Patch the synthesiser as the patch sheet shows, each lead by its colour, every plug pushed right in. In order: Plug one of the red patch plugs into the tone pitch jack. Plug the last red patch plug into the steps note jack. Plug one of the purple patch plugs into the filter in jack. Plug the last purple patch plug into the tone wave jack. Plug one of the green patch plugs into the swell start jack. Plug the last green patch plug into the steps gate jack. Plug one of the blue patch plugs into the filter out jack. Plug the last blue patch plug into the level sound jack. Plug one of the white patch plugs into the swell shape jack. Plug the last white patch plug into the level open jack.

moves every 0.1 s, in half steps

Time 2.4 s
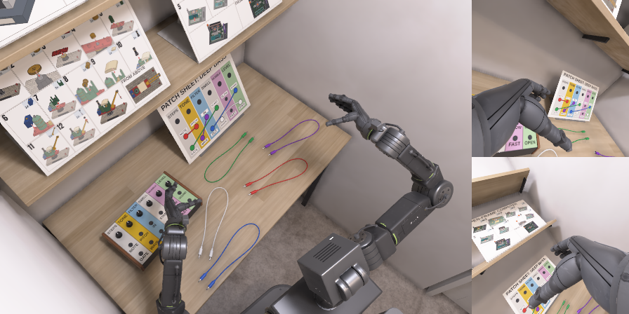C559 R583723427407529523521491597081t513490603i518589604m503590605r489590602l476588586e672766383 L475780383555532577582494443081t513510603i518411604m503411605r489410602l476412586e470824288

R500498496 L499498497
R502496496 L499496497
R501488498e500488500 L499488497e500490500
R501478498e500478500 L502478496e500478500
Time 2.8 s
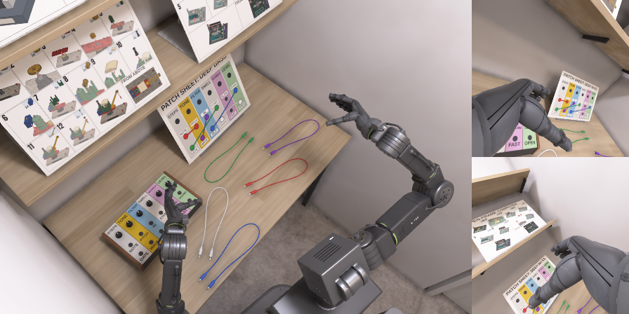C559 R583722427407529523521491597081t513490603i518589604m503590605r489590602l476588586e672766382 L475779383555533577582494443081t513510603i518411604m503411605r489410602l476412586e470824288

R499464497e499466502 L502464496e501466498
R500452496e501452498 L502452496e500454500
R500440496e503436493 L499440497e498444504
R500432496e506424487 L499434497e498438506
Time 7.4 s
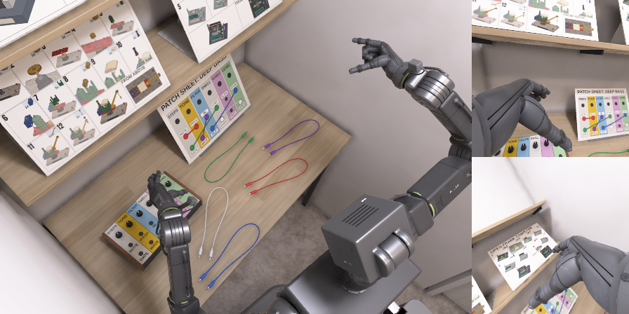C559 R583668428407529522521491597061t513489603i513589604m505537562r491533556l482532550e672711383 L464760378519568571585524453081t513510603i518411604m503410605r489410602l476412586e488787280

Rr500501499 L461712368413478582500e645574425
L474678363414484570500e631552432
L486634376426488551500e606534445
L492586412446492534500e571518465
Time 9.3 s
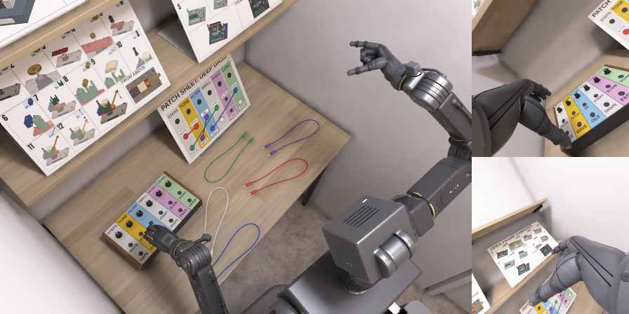C559 R582671427408532521519490598053t513494604i513583605m505537562r491534555l482532550e672712383 L458795352473594522574535443077t513505605i518417606m503416605r490416602l476416588e514799267

R460586498499482467500t500511493i500487490 L514446569511520500500t500488500i500512500m500512500r500512500e454488548
R449610498501478457500t500511488i500488487 L519432589513526499500t500489500i500511500m500512500r500512500l500506503e433480554
R442624499503476451500t500510488i500490490 L520424600515530500500t500489500i500511500m500512500r500512500l501509502e430474566
R436632497505474448500t501512492i501490495 L523424610516532498500t500487500i500512500m500512500r500512500l501513502e441472577
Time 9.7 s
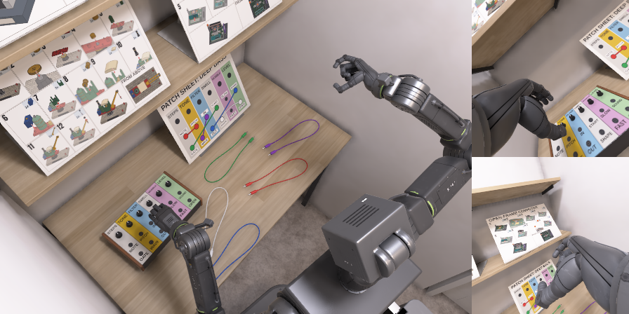C559 R574690428416553511504487599031t513509593i513567592m505537562r491534555l482532550e670714385 L461785367476592532566539435048t513492605i518431606m503431605r490431602l477426592e505796276

R437634495507474449500t501511496i501490498 L525428615518534499500t500488500i500511500m500512500r500512500l500514501e449468583
R437636495509474447500t501510499i501495500 L527440620519536497500t500489500m500511500r500510500l500512500e442460573
R439636496511474448500t500503500i500495500 L527452625519538497500t500495500i500506500m500505500r500505500l500505500e446458570
R444638493511472450500i501496500 L526464622519538495500t500497500i500504500m500504500r500503500l500504500e458458567
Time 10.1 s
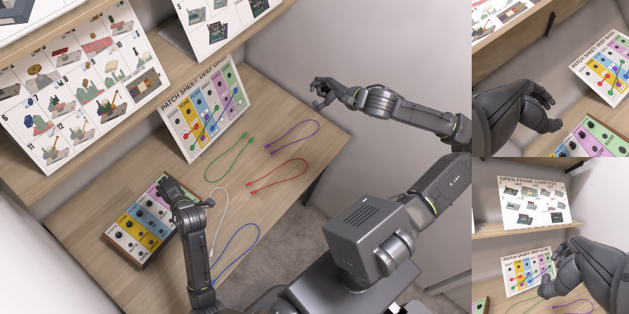C559 R564713427434575504486483597017t514518591i514559591m505537562r491534555l482532550e669702383 L465775388485589544552544427026t513480605i518441606m503442605r490441602l477438592e496790289

R454638491510472456500t500499500 L523472614518536494500t500500499i500502500m500501500l500503500e461458560
R479638489504468465500t500501500i500498500 L520478591515528496500t500493498i500504499m500503499e461460544
R506638485499464471500t501504500 L515484565512520497500t500498500i500501500m500501500r500501500e468468530
R536636483492462479500t500502500i500498500e522574509 L511490535t500496500i500503500m500501500
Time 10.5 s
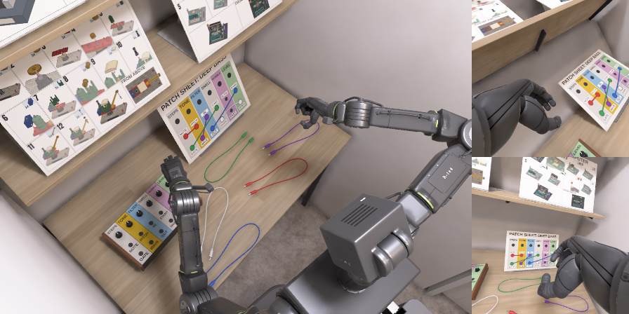C559 R561734426450586496468485593015t514519591i514557591m505537562r491534555l482532550e664698386 L468772402494586551543548423020t513477603i518445605m503444605r490442602l477441592e490784297

R553636479486458481500t500505498i501494498m500500498r500500499l501501498e530566496 L507494514504506500500t501492499i500505499m500502500
R560636476483456484500t500501500i500499500m500499500r500499500l501500500e525536487 Lt500501500i500499500m500499500
R563634475484456482500t500501500i500502500m500500501r500500501 Lm500499500
R561628478486460483500m500500501r500500501l500500501
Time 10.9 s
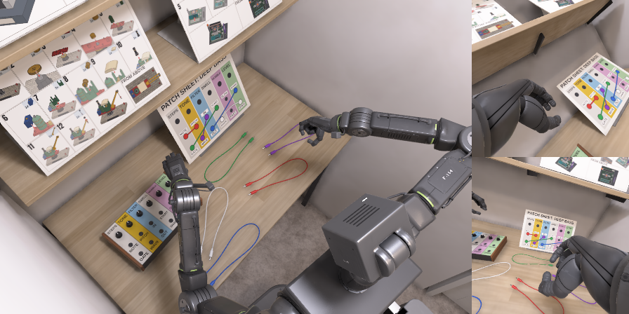C559 R572759422463590476442498582012t514522590i515556591m505536562r492534556l482532550e669705385 L469772404495585552541550423020t513476604i518444605m503444605r490443602l477441592e489783298

R556616481487464484500
R546592485490470487500
R534566486494478489500
R521538492
